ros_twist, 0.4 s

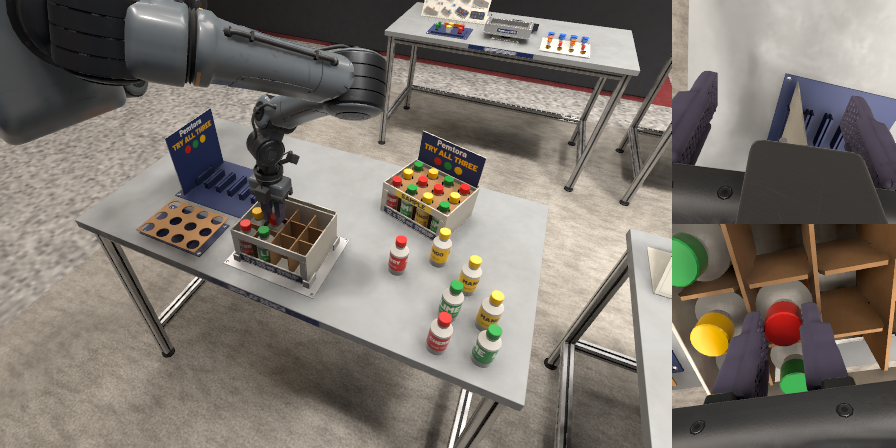R 331 -148 125, 0 0 -100, 26 -97 0, 27. L 576 392 285, 7 0 -100, 32 -95 2, 94. Base. Camera -164 -766 826, 56 46 -68, 64 -77 1

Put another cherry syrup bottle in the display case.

right_twist: {linear: {x: 0.000, y: 0.000, z: 0.000}, angular: {x: 0.00, y: 0.00, z: 0.00}}
right_gripper: {position: 0.050}
left_twist: {linear: {x: 0.000, y: 0.000, z: 0.000}, angular: {x: 0.00, y: 0.00, z: 0.00}}
left_gripper: {position: 0.094}
cmd_vel: {linear: {x: 0.000, y: 0.000}, angular: {z: 0.000}}
